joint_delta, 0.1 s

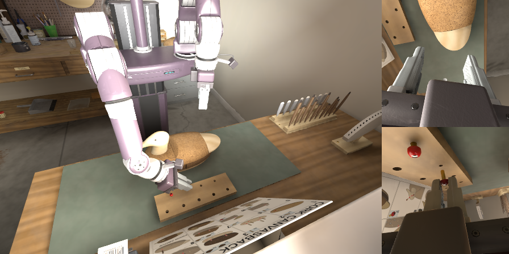R joints -6 73 24 56 -98 -41 -141, 555 7 64, 18 67 -72, -96 26 1, 11. L joints -12 25 -1 123 -1 34 -100, 397 120 310, 0 1 -100, -92 39 0, 59. Torso joints 859. Base. Camera 871 -131 644, -69 31 -65, 37 93 4

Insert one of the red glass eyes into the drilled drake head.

R512484476532445446593489 B500500500
